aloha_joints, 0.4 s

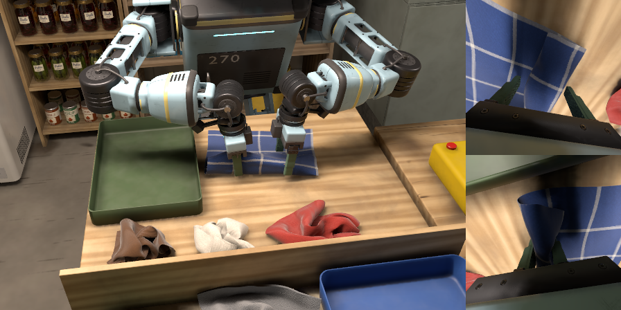R joints 114 27 -89 106 85 -85 -12, 472 -66 18, 1 9 -100, -100 0 -1, 26. L joints 108 26 -79 104 83 -92 -13, 476 56 33, 0 -11 -99, 100 0 0, 88. Torso joints 367. Base. Camera 1441 -201 832, -78 10 -62, 14 99 -1
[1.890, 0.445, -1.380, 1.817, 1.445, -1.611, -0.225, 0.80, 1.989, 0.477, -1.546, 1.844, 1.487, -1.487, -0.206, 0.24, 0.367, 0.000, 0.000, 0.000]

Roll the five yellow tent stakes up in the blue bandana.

[1.866, 0.446, -1.393, 1.815, 1.420, -1.592, -0.229, 0.80, 1.989, 0.476, -1.547, 1.843, 1.486, -1.487, -0.209, 0.16, 0.367, 0.000, 0.000, 0.000]
